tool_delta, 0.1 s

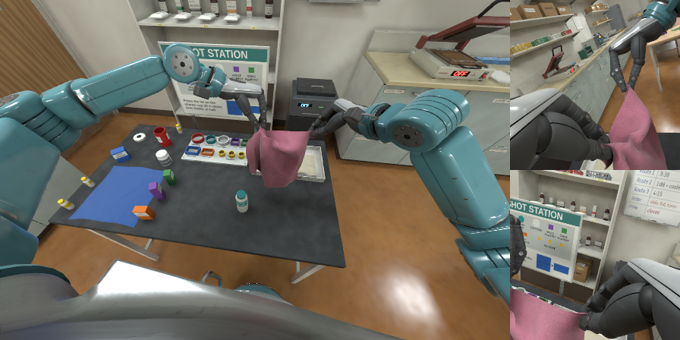R 158 286 361, -49 84 25, 18 -18 97, 0, tips 16 41 125, 21 52 126, 4 49 125. L 12 285 391, 35 92 -18, -84 22 -50, 0, tips 16 -41 126, 22 -53 126, 4 -50 126. Base. Camera 609, 0 78 63, 100 0 0

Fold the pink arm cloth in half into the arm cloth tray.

R507500488497490499500t500512496i499491497m500497499 L498507509502503486500t500483494i498513495m501505497 B500500500
